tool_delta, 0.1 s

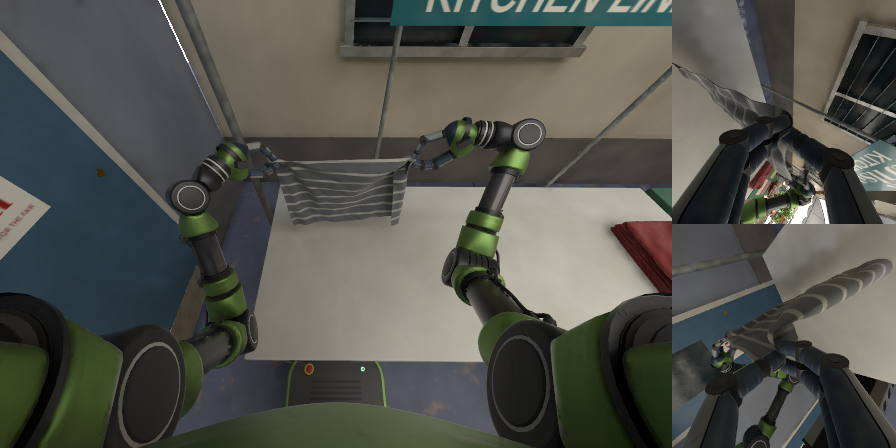R 224 412 502, -78 62 1, 58 74 -33, 0, tips 0 -8 143, 12 2 146, -12 1 145. L -179 412 504, 57 50 65, 14 -84 52, 0, tips 0 4 145, 12 -3 147, -12 -5 149. Base. Head 0 55. Camera 1593, 0 82 57, 100 0 0

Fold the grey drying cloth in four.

R500500500t500529482i500476485m500477486 L500500500t500484492i500511494m500516492 B500500500 E500499
